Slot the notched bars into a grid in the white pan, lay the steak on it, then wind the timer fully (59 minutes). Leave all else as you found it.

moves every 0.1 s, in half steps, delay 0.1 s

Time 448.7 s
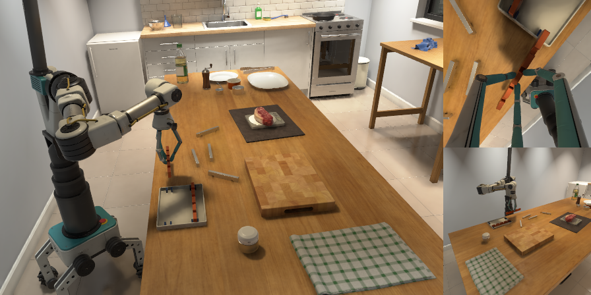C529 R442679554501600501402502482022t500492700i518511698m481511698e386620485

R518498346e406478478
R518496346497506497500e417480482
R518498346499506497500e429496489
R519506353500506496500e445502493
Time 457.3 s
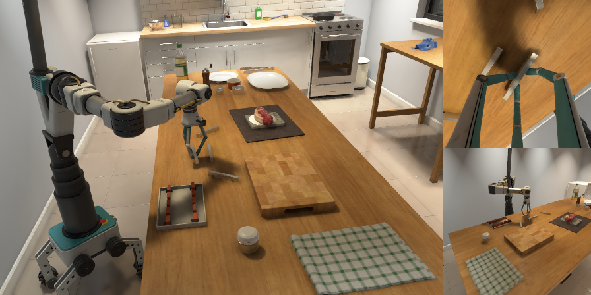C529 R465689588502600501404502474025t500494700i521513700m478513700e423613508

R486436389499430504500e428510433
R482468362499414502500e403520419
R480486350500406500500
R478496349502404501500
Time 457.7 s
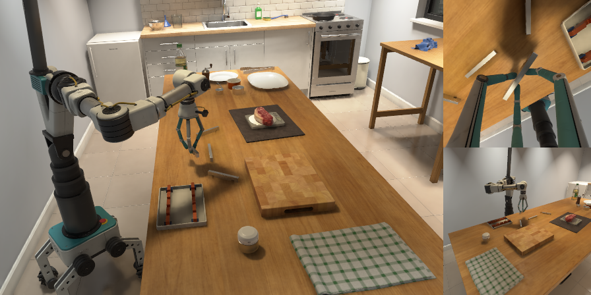C529 R463677573500600501417500444025t500494700i521513700m478513700e413614499

R479498347501402498500
R479498347501402498500e390512446
R480498348501402498500e395514454
R479504352501404498500e403514464
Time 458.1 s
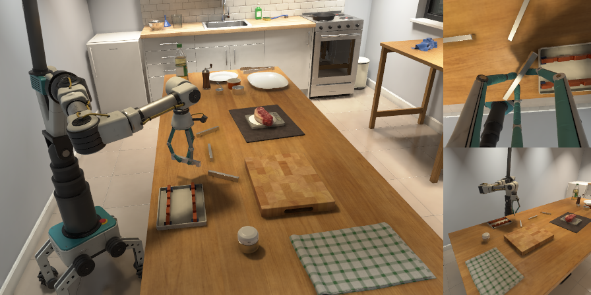C529 R460677548500600502458502409025t500494700i521513700m478513700e394616488

R481514363503412499500e416510473
R484530399501434498500e440510483
R491542441500460500500
R496534477
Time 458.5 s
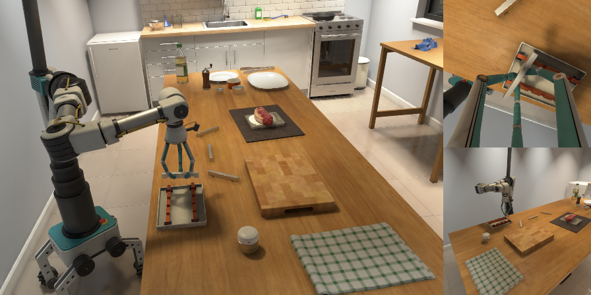C529 R457679525499600503506503400025t500494700i521513700m478513700e379618483

R497520492
R496506499498498499500
hold
hold
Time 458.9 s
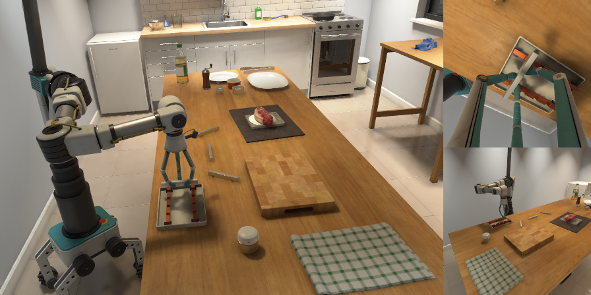C529 R457684522499600503514503401025t500494700i521513700m478513700e377619482

hold
hold
R499496502
R499496504
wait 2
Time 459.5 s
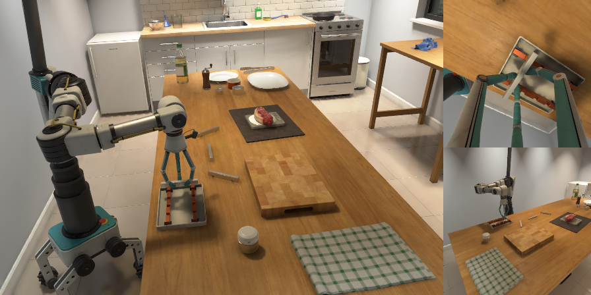C529 R457684522499600502514502401025t500494700i521513700m478513700e377619482

hold
R499512502
R502526501500498500500
R502534501
R500530500
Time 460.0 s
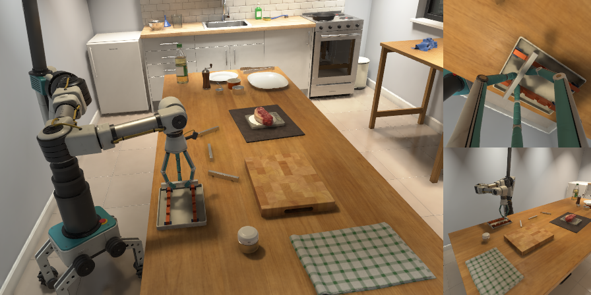C529 R457686523499600502515502401025t500494700i521513700m478513700e377619482

R497526501
R497520501e500510500
R497514501
Rt500503498i500498499m501499499
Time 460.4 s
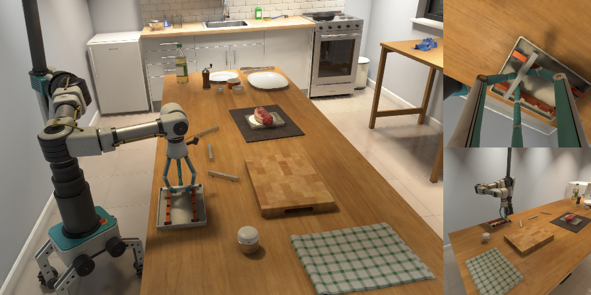C529 R457691523499600502515502401025t500494700i521514700m478513700e377619482

Rt500505497i500497498
Rt500507496i500495498m502498498
Rt500510496i499492498m503495498
Rt500512496i498490499m504493498
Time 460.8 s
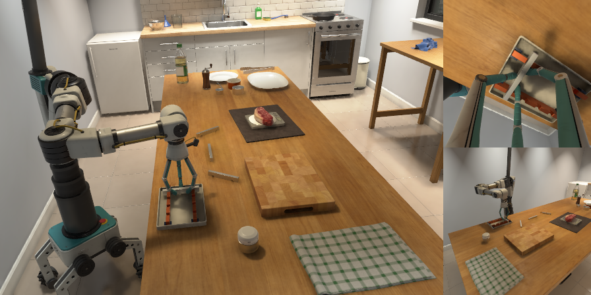C529 R457692523499600502515502401027t500494699i522515699m478515700e377620482

Rt500492498i506497499m495500499
Rt500493497i510500499m492502499
Rt500493497i513502498m488505499
Rt500493501i510505500m492505501
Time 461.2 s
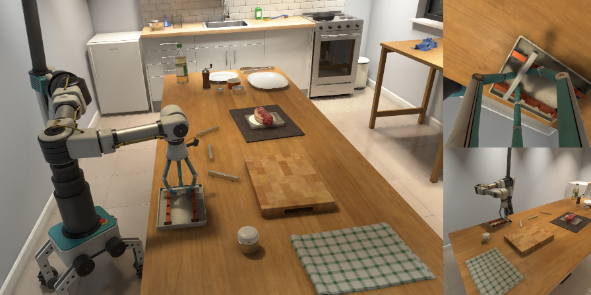C529 R457692522499600502515502401034t500489696i526514698m475515698e377620482

Rt500496502i508507501m501501501
Rt500499503i505507503m505500503
Ri500505503m509498503
Ri496501503m505499501
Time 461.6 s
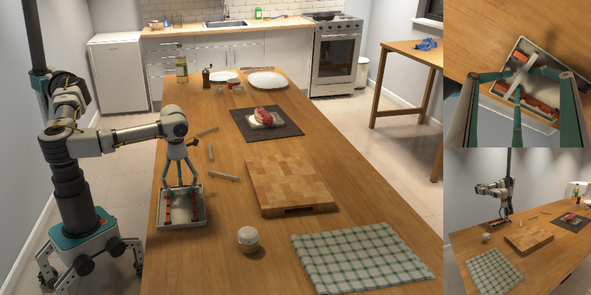C529 R457692523499600502515502401044t500483698i528519698m471518700e377620482

Rt500501500i495498503m501499499
Ri495494502m497500499
Ri498494500m497500499
Rt500499500i502497498
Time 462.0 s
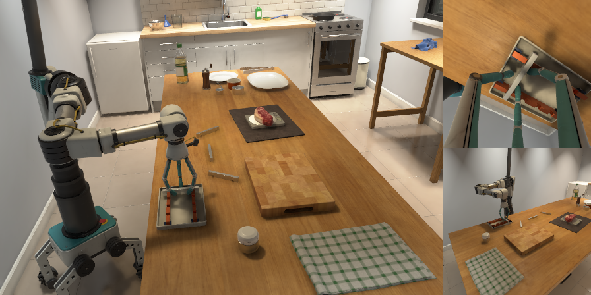C529 R458692523499600502515502401037t500485699i523518702m476516700e377620482

Ri505499497
R497498501i509501497
R497494501i509501496
R497472501i509501498
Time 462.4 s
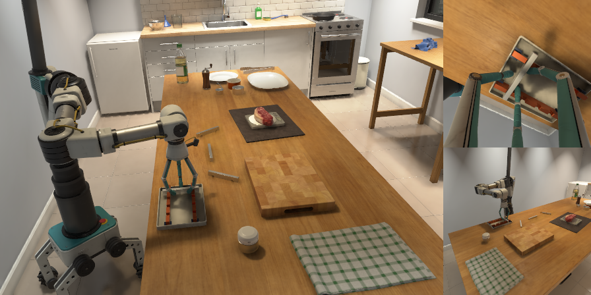C529 R457692523499600502515502401039t500484699i526516699m474517700e377620482

R503446503499502497500i507501500
R526426521497512497500i504501504e541492512
R554424543497526497500i496500504
R588444567498540499500t500499501i493499502m499499500
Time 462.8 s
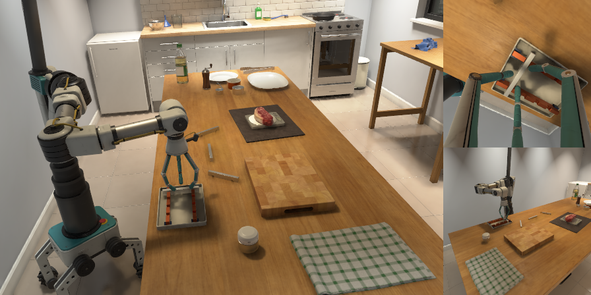C529 R458686523500600502514502401044t500484699i534517698m474517700e378618482

R610468582502550501500
R619488590503556499500e633486561
R622498593503558499500i499499500e629490570
R619506592503556497500e621490576
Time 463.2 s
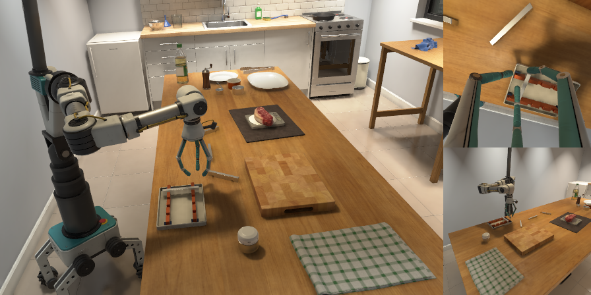C529 R475679535500600502488502401041t500483700i528516700m473516700e397616489

R609518584503552497500
R577534561503538499500
R544546535501522498500
R516538513
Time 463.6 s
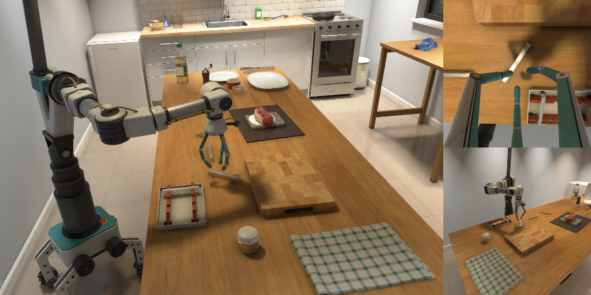C529 R494682549501600503460503409041t500483700i527516700m473516700e415614501

hold
hold
R496498500501500498500
hold
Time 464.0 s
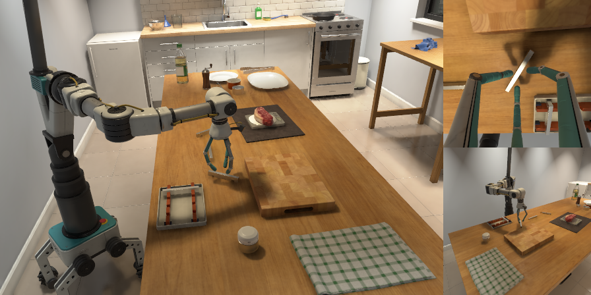C529 R496687551501600503456503410041t500483700i527516700m473516700e417614503

hold
R496514499
R497532497
R499546497
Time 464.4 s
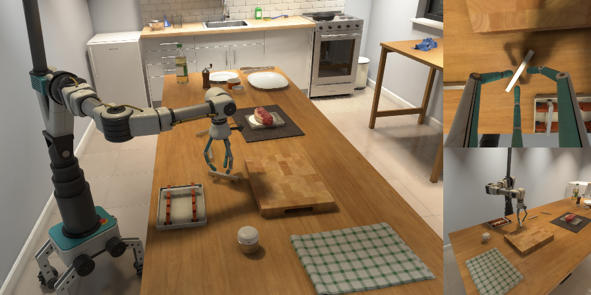C529 R496688551502600503456504410041t500483700i527516700m473516700e417614503

R500544500
R499530502
hold
hold
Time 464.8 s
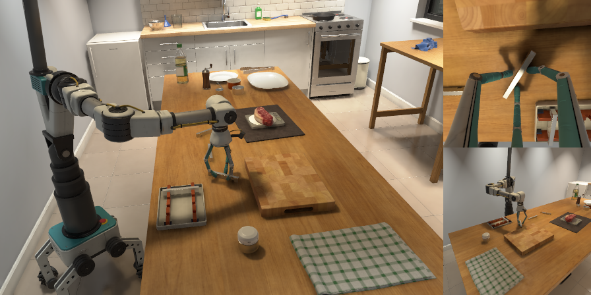C529 R496695550502600503456503410041t500483700i527516700m473516700e417614503

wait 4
R496496500
hold
hold
Rt500512499i494497500m506497500
hold
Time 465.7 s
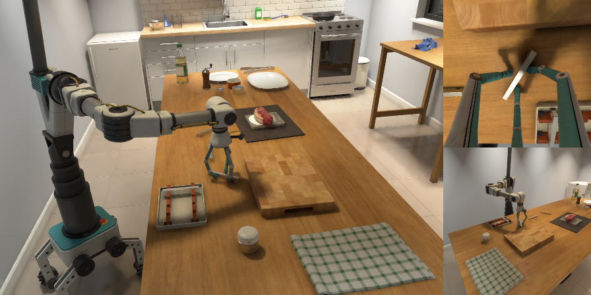C529 R496696550502600503456504410041t500483700i527516700m473516700e417614503

Rt500511499
Rt500508499i497498500m502498500
Rt500511498i496496499m503496499
Rt500513497i495493498m504494499
Rt500515495i495491497m505491498
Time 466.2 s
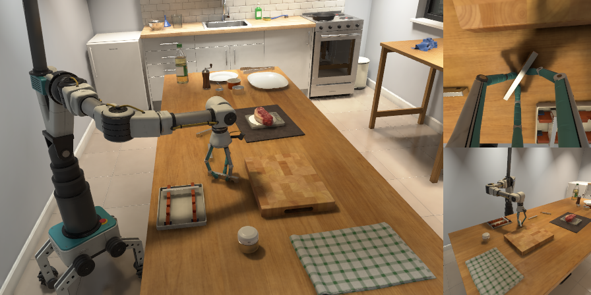C529 R496696550502600503456504410027t500494700i522515700m478515700e417614503

Rt500515493i494488496m505488497
Rt500514493i494485496m506486497
hold
hold
hold
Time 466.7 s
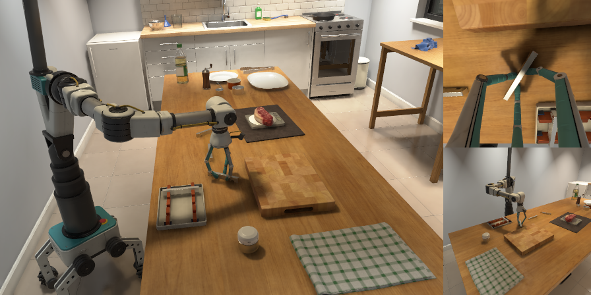C529 R496696550502600503456504410025t500494699i522513699m479513700e417614503

R497472501
R496444500497500501500
R488406491497496503500
R475386477495490502500
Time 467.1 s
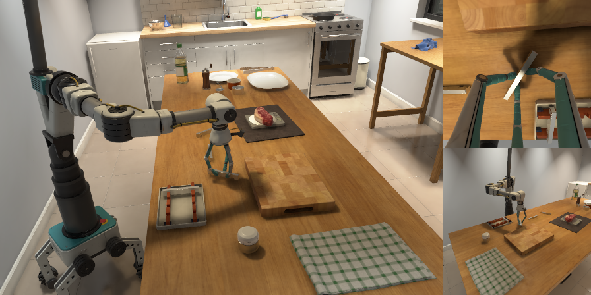C529 R496691550501600503456503410025t500493699i522513699m479513700e417614503

R448402447497478501500e461508467
R420434419499466502500e429514446
R399470398504458501500e399522430
R391486390506454500500e382520428
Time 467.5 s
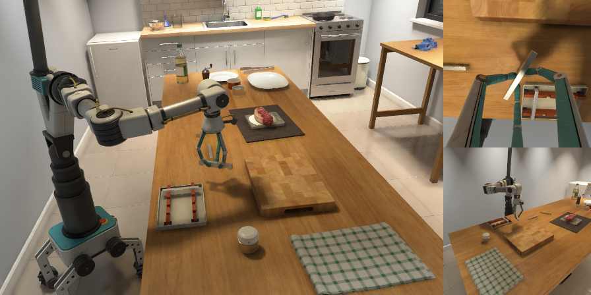C529 R488677541501600502468502405025t500493699i522513699m479513700e411614498

R389494389506452500500e374520433
R391498390506452500500e378522445
R394506394504452500500e378522454
R402514401504456500500e387518464
